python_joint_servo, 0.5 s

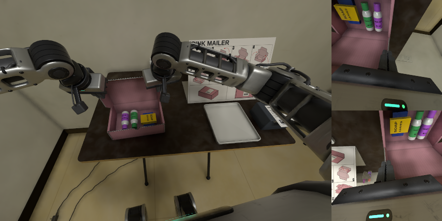R joints 68 27 -69 108 48 -96 63, 494 -72 183, 46 3 -89, -11 99 -3, 2. L joints 89 45 -93 111 64 -73 60, 502 145 183, 45 -7 -89, 19 98 2, 2. Torso joints 373. Base. Head -12 50. Camera 115 -16 505, 63 -13 -77, -21 -98 0
right.servo_j([1.189, 0.472, -1.199, 1.876, 0.841, -1.669, 1.099])
right.gripper.move(0.002)
left.servo_j([1.552, 0.777, -1.623, 1.940, 1.118, -1.272, 1.041])
left.gripper.move(0.002)
torso.move(0.373)
base.move(0.000, 0.000, 0.000)
head.move(-0.210, 0.872)

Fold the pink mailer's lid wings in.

right.servo_j([1.110, 0.449, -1.319, 2.017, 0.535, -1.718, 1.432])
right.gripper.move(0.000)
left.servo_j([1.455, 0.778, -1.683, 2.125, 0.738, -1.333, 1.481])
left.gripper.move(0.000)
torso.move(0.376)
